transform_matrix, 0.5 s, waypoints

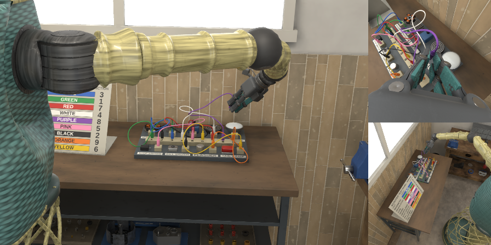R 907 -533 170, 27 63 -73, 70 -64 -30, 11. Base. Camera -933 -657 775, 92 16 -35, 18 -98 2
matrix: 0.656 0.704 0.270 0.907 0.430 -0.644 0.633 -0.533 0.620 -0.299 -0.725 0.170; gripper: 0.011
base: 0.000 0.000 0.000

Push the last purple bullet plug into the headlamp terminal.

matrix: 0.438 0.792 0.426 0.925 0.560 -0.611 0.559 -0.555 0.703 -0.007 -0.711 0.082; gripper: 0.000
base: 0.000 0.000 -0.001
